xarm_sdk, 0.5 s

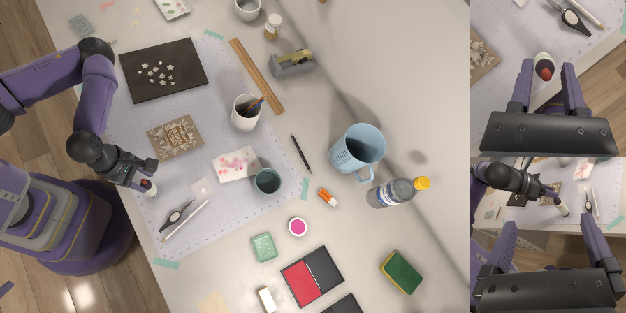R 328 -116 1075, 32 91 -26, 84 -40 -37, 68. L 377 152 893, 51 -1 -86, -2 -100 0, 30. Camera 560 30 1627, 0 32 -95, 95 29 10
right.set_servo_cartesian([328.2, -115.9, 1075.3, -124.9, -63.0, 12.4])
right.set_gripper_position(850)
left.set_servo_cartesian([377.1, 151.7, 893.3, 179.9, -30.8, -0.9])
left.set_gripper_position(370)

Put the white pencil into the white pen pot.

right.set_servo_cartesian([328.5, -116.3, 1075.1, -124.9, -63.0, 12.4])
left.set_servo_cartesian([416.2, 117.5, 927.3, 179.5, -27.4, 19.6])
left.set_gripper_position(307)
